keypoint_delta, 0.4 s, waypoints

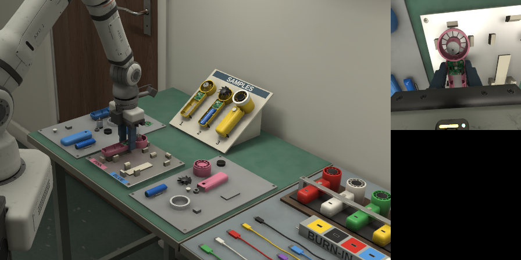R -177 904 1685, 0 100 0, 67 0 -75, 33. Base. Camera 942, 1 45 89, 100 -2 0

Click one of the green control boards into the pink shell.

R501503499504500496496500505 B500500500
